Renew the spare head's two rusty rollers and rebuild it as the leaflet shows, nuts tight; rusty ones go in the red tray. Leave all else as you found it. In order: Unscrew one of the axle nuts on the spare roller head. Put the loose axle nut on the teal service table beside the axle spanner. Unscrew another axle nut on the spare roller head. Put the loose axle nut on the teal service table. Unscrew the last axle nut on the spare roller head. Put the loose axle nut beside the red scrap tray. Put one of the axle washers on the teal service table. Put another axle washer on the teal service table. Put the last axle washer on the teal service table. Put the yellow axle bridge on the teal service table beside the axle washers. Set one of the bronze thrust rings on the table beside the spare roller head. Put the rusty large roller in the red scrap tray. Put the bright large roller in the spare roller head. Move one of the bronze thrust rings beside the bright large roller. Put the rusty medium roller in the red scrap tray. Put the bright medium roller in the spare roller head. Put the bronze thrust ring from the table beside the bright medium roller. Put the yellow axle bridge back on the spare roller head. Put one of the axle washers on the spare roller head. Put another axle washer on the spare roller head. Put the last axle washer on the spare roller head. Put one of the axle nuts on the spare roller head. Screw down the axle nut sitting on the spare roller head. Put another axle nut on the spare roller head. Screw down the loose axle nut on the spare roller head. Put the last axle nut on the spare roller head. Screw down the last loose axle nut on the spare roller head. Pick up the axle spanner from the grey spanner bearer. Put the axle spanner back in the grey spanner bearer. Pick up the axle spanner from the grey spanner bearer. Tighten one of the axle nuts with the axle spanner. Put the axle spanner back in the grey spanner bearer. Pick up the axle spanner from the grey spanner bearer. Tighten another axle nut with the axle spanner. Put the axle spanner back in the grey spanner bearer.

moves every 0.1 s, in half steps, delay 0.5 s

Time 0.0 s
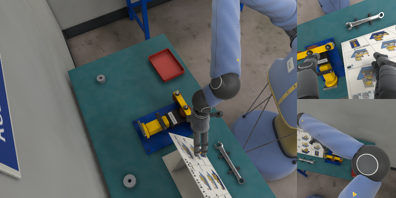C559 R530746354501600499505499400152t500408677i515590678m485590678e560640460

R502498498
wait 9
Re492510500
Re482524501
Re476532503
Re474532502
R502488498t500507500i500493500m500493500
R498468500t500512500i500488500m500488500e516480495
R494444502t500511500i500489500m500489500e543448491
R488418501t500509499i500490499m500490499e545450489
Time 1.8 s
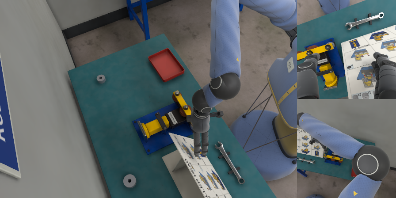C559 R530746354501600499505499400152t500408677i515590678m485590678e557644461

R478406501500500502500t500507499i500490499m500490499
R464408496500500504500t500506500i500489500m500489500
R449416489502500506500t500506500i500488500m500488500
R433432478501500508500t500507500i500488500m500488500
